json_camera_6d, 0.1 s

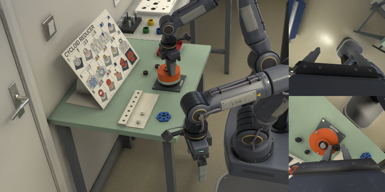R 117 -113 1915, 10 79 60, 42 52 -75, 31. L 159 206 1330, 9 79 61, -19 -59 79, 110. Base. Camera 1186, -9 -79 -61
{"right": {"position": [0.117, -0.113, 1.915], "rotation": [0.904, -0.325, 0.280, 0.417, 0.518, -0.747], "gripper": 0.031}, "left": {"position": [0.159, 0.206, 1.330], "rotation": [-0.978, 0.186, -0.094, -0.187, -0.589, 0.786], "gripper": 0.110}, "base": [0.000, 0.000, 0.000]}

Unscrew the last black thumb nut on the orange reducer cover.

{"right": {"position": [0.117, -0.113, 1.915], "rotation": [0.903, -0.325, 0.281, 0.419, 0.518, -0.746], "gripper": 0.012}, "left": {"position": [0.159, 0.206, 1.330], "rotation": [-0.978, 0.185, -0.095, -0.187, -0.590, 0.786], "gripper": 0.110}, "base": [0.000, 0.000, 0.000]}
